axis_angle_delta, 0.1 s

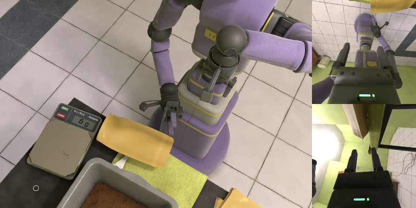R 309 -10 752, 82 52 24, 25 5 -97, 34. L 322 60 1119, 0 0 -100, 0 -100 0, 68. Camera 852 138 1910, -45 -18 -88, -52 85 9

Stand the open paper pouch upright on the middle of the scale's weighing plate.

right position: 0.0 -0.2 0.1
left position: 0.0 0.0 0.0; rotation: 0.07 -1.00 -0.05 0.1
